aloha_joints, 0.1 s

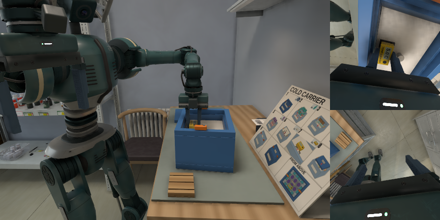R joints -25 113 46 116 -63 97 -139, 354 -325 350, 0 0 -100, 0 -100 0, 110. L joints 87 51 -96 118 -95 84 -5, 395 195 142, 0 1 -100, 95 31 0, 31. Torso joints 482. Base. Camera 676 -506 445, -48 82 -31, 87 49 -5
[1.525, 0.893, -1.679, 2.051, -1.664, 1.471, -0.086, 0.28, -0.438, 1.974, 0.803, 2.026, -1.096, 1.689, -2.419, 1.00, 0.482, 0.000, 0.000, 0.000]

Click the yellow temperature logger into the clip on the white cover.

[1.513, 0.892, -1.685, 2.049, -1.679, 1.459, -0.087, 0.00, -0.438, 1.974, 0.803, 2.026, -1.096, 1.688, -2.420, 1.00, 0.482, 0.000, 0.000, 0.000]
